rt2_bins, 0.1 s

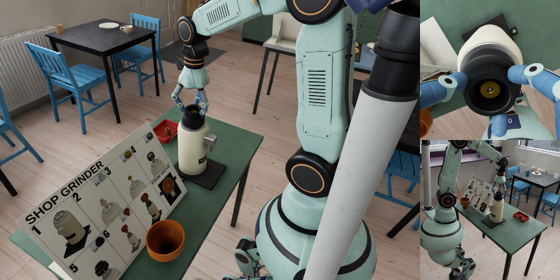R 382 -107 288, 0 0 -100, -84 -55 0, 55, tips 0 -35 145, 34 10 145, -24 27 145. Base. Camera 35 508 742, 32 -70 -64, -89 -46 6

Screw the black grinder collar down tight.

0 127 131 137 128 128 140 66 128 117 128 134 135 128 115 132 127 128 128 128
